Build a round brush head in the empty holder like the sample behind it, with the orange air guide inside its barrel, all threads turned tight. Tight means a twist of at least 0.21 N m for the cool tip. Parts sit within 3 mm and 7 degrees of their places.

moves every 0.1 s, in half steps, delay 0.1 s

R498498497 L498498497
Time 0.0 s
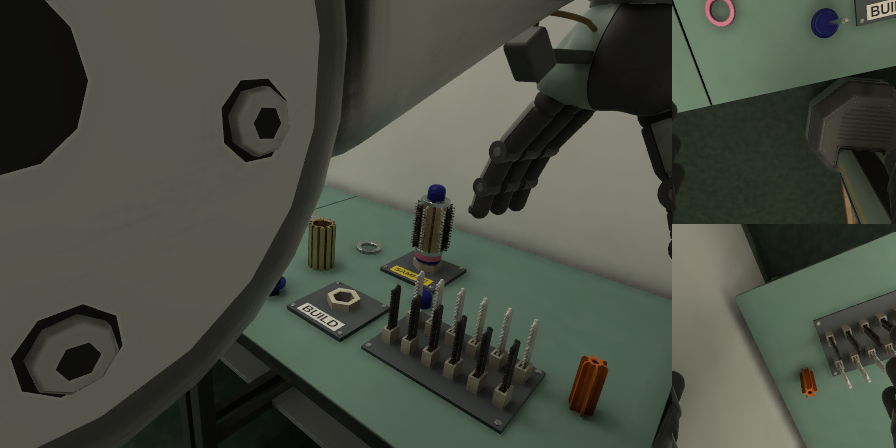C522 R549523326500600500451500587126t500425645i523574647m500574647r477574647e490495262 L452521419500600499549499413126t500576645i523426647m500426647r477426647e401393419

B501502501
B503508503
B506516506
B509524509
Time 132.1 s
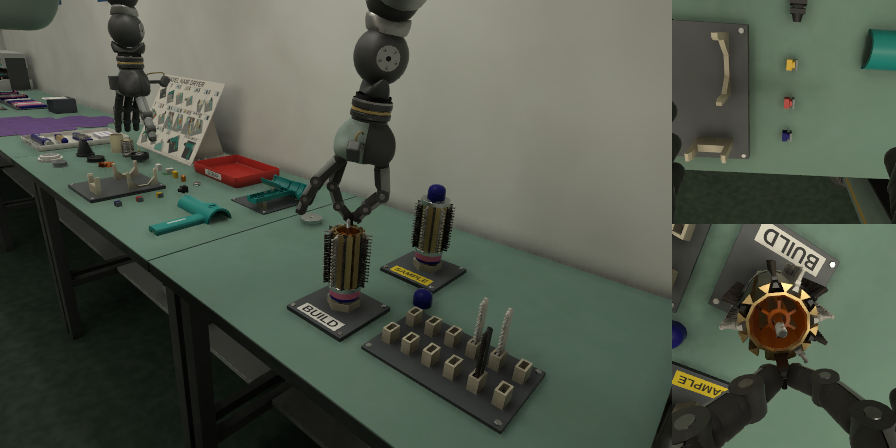C522 R512555415490599502402489517000t500491645i523578645m500507647r477578645e528449348 L381550530501600500571499430126t500576645i523426647m500426647r477426647e331423515

R499504498t500502499m500497499
Rt500499500m500501500
hold
Rt500499500m500501500
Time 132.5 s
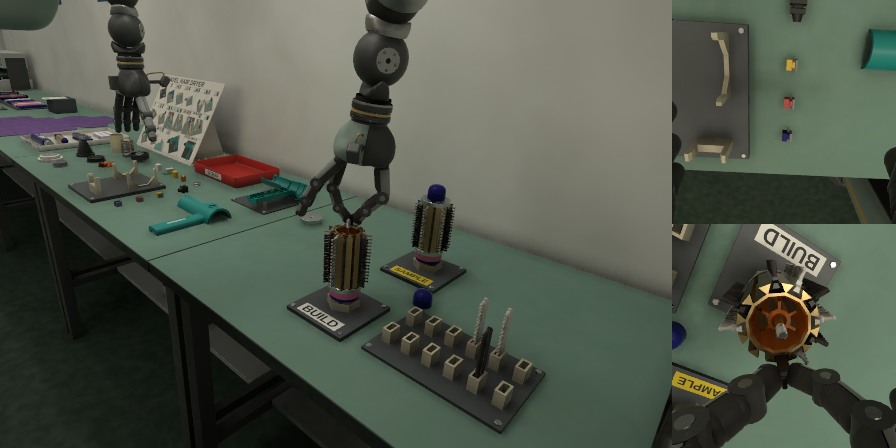C522 R512556415490599502402489517002t500489645i523578645m500509647r477578645e528449348 L381550530501600500571499430126t500576645i523426647m500426647r477426647e331423515

Rt500499500
Rt500497500i500502499m500503500r500502499
R501492496500502500500t500494500i500509496m500506500r500509495
R502470493500506500500i500513493m500506499r500514492
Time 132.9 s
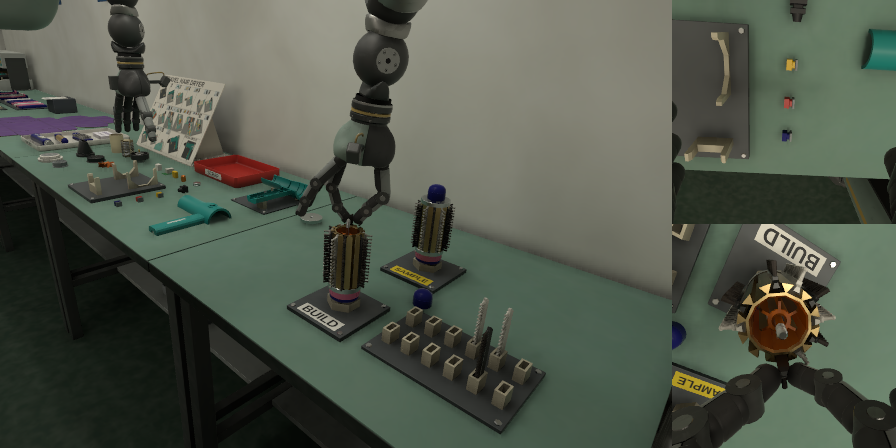C522 R512556414490599502402489518006t500487645i523580644m500511647r477580644e528449348 L381550530501600500571499430126t500576645i523426647m500426647r477426647e331423515

R512456482500510500500t500496500i500517490r500515491
R535466449500516500500i500515490m500502500r500513491
R557484415500522500500i500512491r500512491e487490410
R573498396500524500500i500507494r500509493e480498400
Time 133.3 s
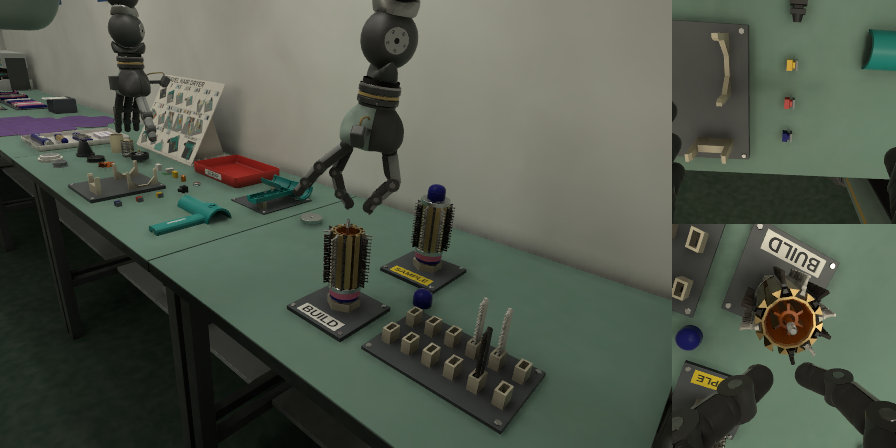C522 R517549407490599503404489527014t500483645i523596634m500515647r477595635e527446335 L381550530501600499571499430126t500576645i523426647m500426647r477426647e331423515

R579504389500526500500i500504496e474502399
R579506389499528498500i500503498
R579506390499528498500r500501499
R577508391498528499500
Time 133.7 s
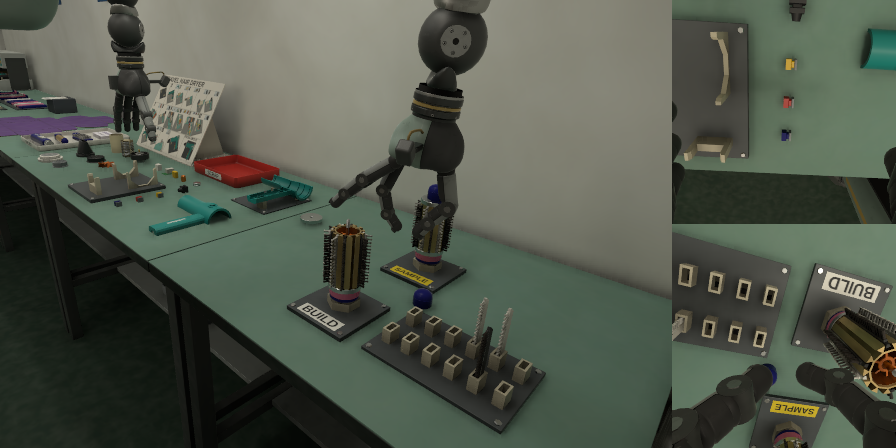C522 R534550384491599506411489545015t500483645i523603629m500515647r477602629e520448314 L381550529500600500571499430126t500576645i523426647m500426647r477426647e331423515

R572516395498530499500
R561540412499530498500
R548560433499528498500
R527560463498522499500
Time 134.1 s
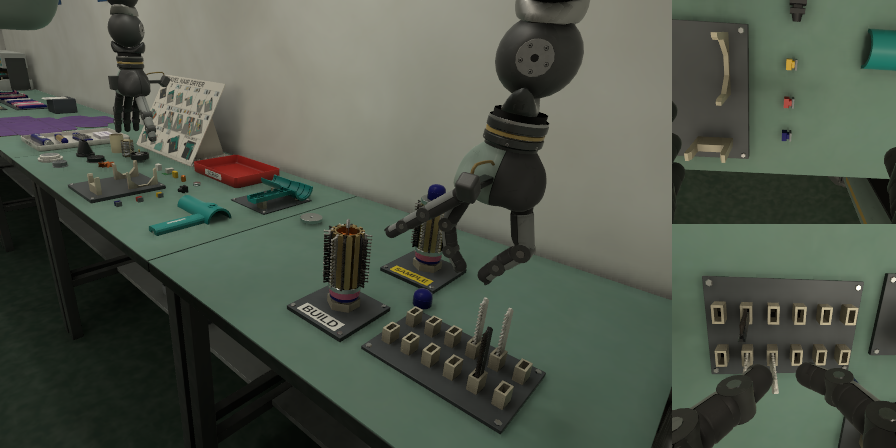C522 R549557363492599507423490563015t500483645i523603629m500515647r477601630e515450307 L381550529501600500571499430126t500576645i523426647m500426647r477426647e331423515

R509544487498514499500
R499522498
hold
R496498499
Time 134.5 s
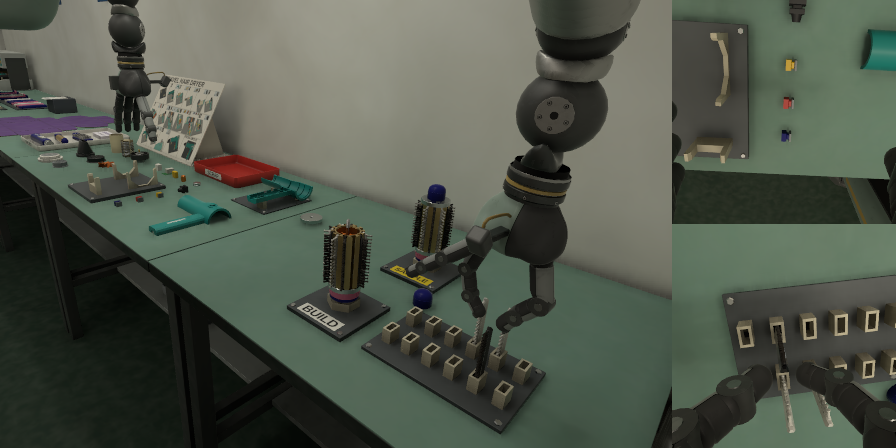C522 R552565360493600506429491570015t500483645i523603629m500515647r477601631e516452308 L381550530500600500571499430126t500576645i523426647m500426647r477426647e331423515

hold
hold
hold
R498498501
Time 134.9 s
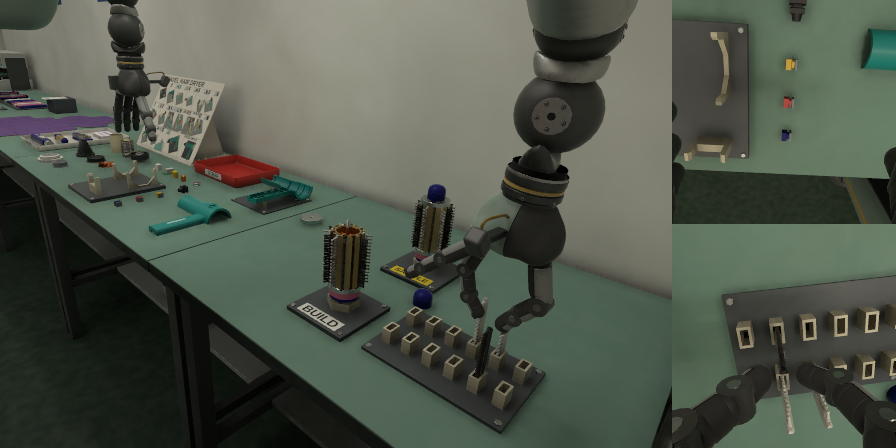C522 R552565360494600507429491570015t500483645i523603629m500515647r477601631e516452308 L381550529500600500571499430126t500576645i523426647m500426647r477426647e331423515

R498498501
hold
R498498501
hold
Rt500501500m500499500
R498508499t500504500m500495500
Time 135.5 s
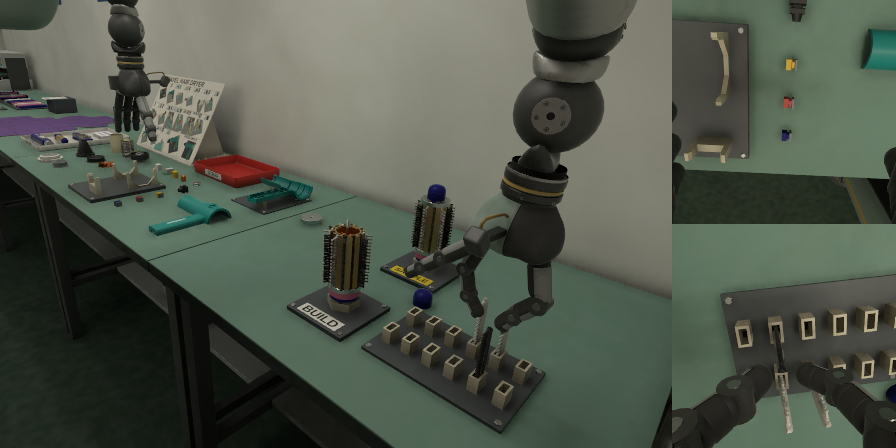C522 R552565361494600506429491570015t500483645i523603629m500515647r477601631e516452308 L381550529500600500571499430126t500576645i523426647m500426647r477426647e331423515

R498520499t500505500m500494500
R498526501t500505500m500494500
R498526501502498499500t500505500m500494500
R498518499t500505500m500494500
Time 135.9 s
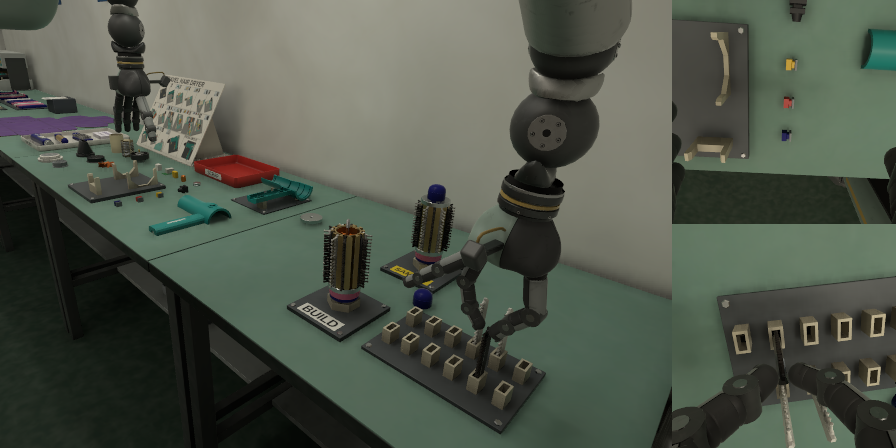C522 R552571361493600507428490569002t500489645i523603629m500509647r477601631e517453311 L381550529500600500571499430126t500576645i523426647m500426647r477426647e331423515

Rt500505500
R498500499500500500500t500501499m500496498
Rt500504498i500498502m500491496r500499500
R498498501t500505497i500494505m500488494r500495504
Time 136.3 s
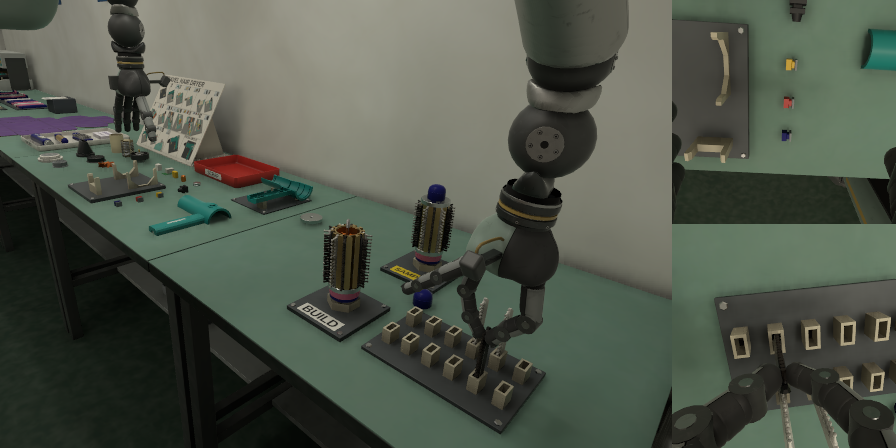C522 R551571361493600507428490569000t500490645i523603629m500507647r477601631e518454311 L381550529500600500571499430126t500576645i523426647m500426647r477426647e331423515

R498480501t500506497i500492506m500490495r500493506
R500458500t500507497i500493506m500489495r500494505
R499436498500480500500i500494505r500496503
R498420501500450500500i500493505r500496503
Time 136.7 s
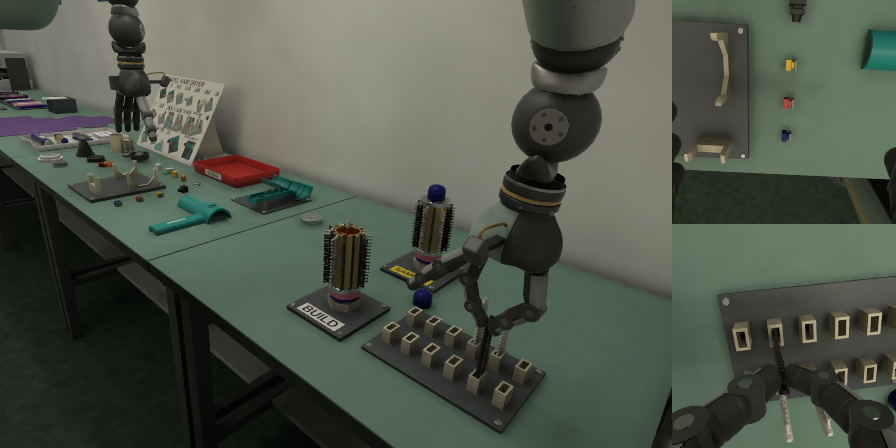C522 R552564361493600507425490565000t500490645i523595636m500507647r477593638e516452308 L381550529500600500571499430126t500576645i523426647m500426647r477426647e331423515

R495416505500426500500
R491418513500416500500
R485426521501414502500i500496503
R478432531499412502500i500495503r500499501e515478523
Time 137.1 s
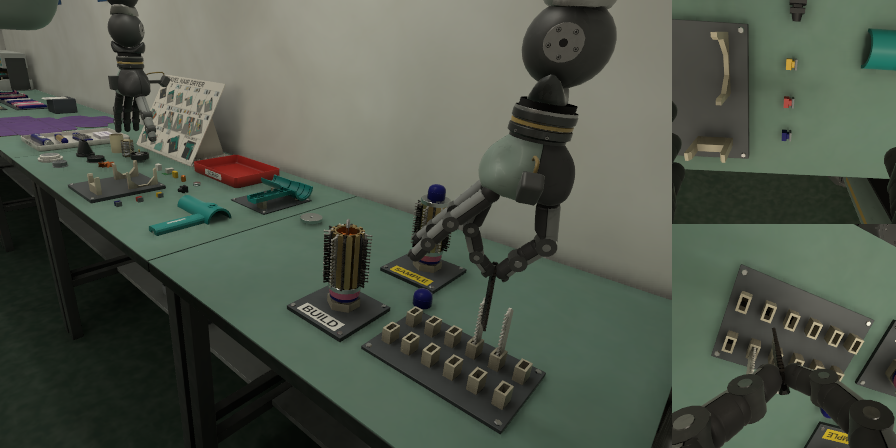C522 R550546363491600502401490511000t500490645i523589640m500507647r477590640e516448307 L381550529500600500571499430126t500576645i523426647m500426647r477426647e331423515

R472446539498414501500e518476534
R466456549500412500500i500500499e520480536
R458470558500412500500i500499500e522480548
R450482566500412500500i500498501
